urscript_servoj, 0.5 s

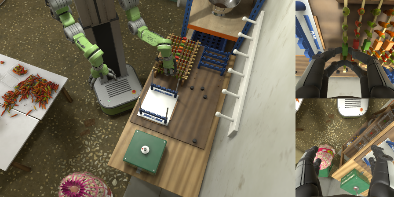R joints -11 -30 92 57 106 164 27, 441 -127 255, 0 0 -100, 0 100 0, 126, tips 18 -74 147, 18 74 147, -18 74 147, -18 -74 147. L joints 13 -11 25 99 129 123 78, 461 323 113, 20 20 -96, -72 70 0, 8, tips 19 12 146, 18 -12 146, -18 -6 143, -18 5 143. Torso joints 804. Base. Camera 1180 -143 1373, -42 17 -89, 38 92 -1
servoj([-0.1938, -0.5304, 1.6016, 0.9879, 1.8479, 2.8575, 0.4716]) # right
rq_move(0) # right
set_thumb([0.018, -0.074, 0.147]) # right
set_index([0.018, 0.074, 0.147]) # right
set_middle([-0.018, 0.074, 0.147]) # right
set_ring([-0.018, -0.074, 0.147]) # right
servoj([0.2266, -0.1920, 0.4360, 1.7248, 2.2508, 2.1398, 1.3607]) # left
rq_move(238) # left
set_thumb([0.019, 0.012, 0.146]) # left
set_index([0.018, -0.012, 0.146]) # left
set_middle([-0.018, -0.006, 0.143]) # left
set_ring([-0.018, 0.005, 0.143]) # left
set_torso([0.804])
set_base([0.000, 0.000, 0.0000])

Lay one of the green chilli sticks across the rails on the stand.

servoj([-0.1936, -0.5308, 1.6014, 0.9887, 1.8482, 2.8573, 0.4717]) # right
servoj([0.2259, -0.1955, 0.4628, 1.7290, 2.2242, 2.1851, 1.3215]) # left
rq_move(255) # left
set_thumb([0.018, -0.001, 0.140]) # left
set_index([0.018, 0.006, 0.138]) # left
set_middle([-0.018, 0.005, 0.138]) # left
set_ring([-0.018, -0.005, 0.138]) # left
set_base([0.000, 0.000, 0.0001])
